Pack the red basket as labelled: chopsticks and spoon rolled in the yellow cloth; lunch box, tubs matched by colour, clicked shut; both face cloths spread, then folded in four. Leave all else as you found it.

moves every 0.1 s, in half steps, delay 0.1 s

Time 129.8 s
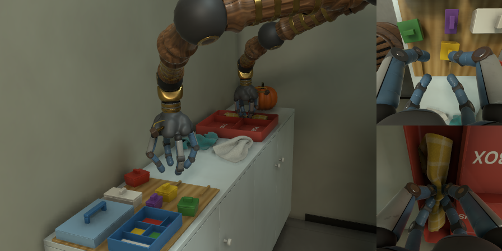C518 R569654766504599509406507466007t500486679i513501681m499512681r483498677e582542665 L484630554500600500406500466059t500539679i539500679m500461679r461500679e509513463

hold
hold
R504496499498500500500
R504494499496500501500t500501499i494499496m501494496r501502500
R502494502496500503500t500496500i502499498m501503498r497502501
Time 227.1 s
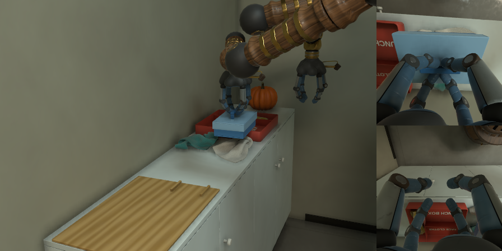C518 R631616703500600500406500466051t500465679i535500679m500535679r465500679e560524630 L545618668500600500540500408017t500519677i516504675m496483676r482496676e541550564

B500490500
B500480500
B500470500
L504494503 B500461500
B500454500
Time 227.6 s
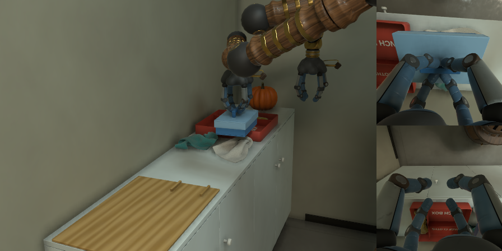C518 R635615711500600500406500466051t500465679i535500679m500535679r465500679e565524642 L549618676500600500540500408017t500519677i516504675m495483676r482496676e547550575

B500449499
B500446499
B500445500
B500446500
Lt500485492i478493485r524509484 B500448500
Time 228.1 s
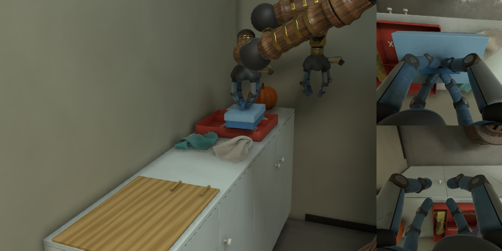C518 R648616738500600500406500466051t500465679i535500679m500535679r465500679e578524668 L562618703500600500540500408017t500519677i516504675m496483676r482496676e559550601

B500453500
B500459500
B500467499
B500476500
B500486500
